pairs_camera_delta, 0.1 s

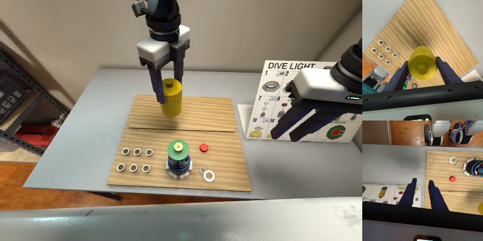R 256 34 341, 0 57 82, -99 -13 9, 34. L -35 -91 437, 0 57 82, 60 -66 45, 75. Base. Head -2 55. Camera 1324, 0 -57 -82

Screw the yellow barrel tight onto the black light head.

R: position x=+0 y=+0 z=+0 rotation rx=+0.1 ry=+0.0 rz=+0.0 | L: position x=+7 y=+20 z=-45 rotation rx=-0.4 ry=-0.1 rz=+0.0 grip=-13 | base forward=+0 left=+0 turn_left=+0.0 | head pan=+0.1 tilt=+0.0
